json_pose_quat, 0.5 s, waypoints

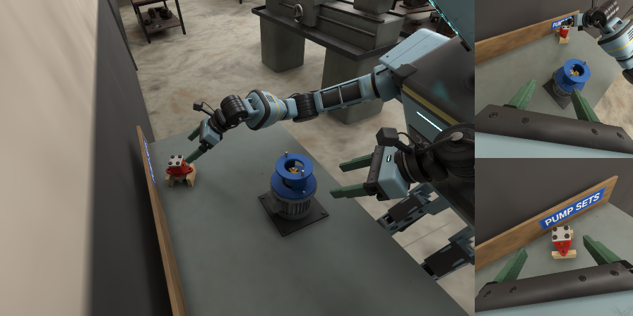R 764 -310 170, 80 -8 -60, -11 -99 -2, 110. L 421 45 289, 59 -49 -64, -64 -77 0, 70. Base. Camera 660 361 715, -5 -72 -69, -98 18 -11
{"right": {"position": [0.764, -0.310, 0.170], "rotation": [0.016, 0.893, -0.053, 0.448], "gripper": 0.110}, "left": {"position": [0.421, 0.045, 0.289], "rotation": [0.143, 0.853, -0.306, 0.398], "gripper": 0.070}, "base": [0.000, 0.000, 0.000]}

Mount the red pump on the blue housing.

{"right": {"position": [0.804, -0.332, 0.135], "rotation": [0.051, 0.880, -0.119, 0.457]}}
